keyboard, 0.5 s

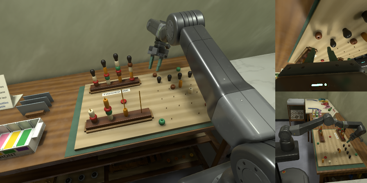R 57 446 788, -31 87 -38, 78 0 -63, 42. Base. Camera 533, -6 61 79, 100 9 0

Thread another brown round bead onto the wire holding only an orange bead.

> d8 f21 w13 e2
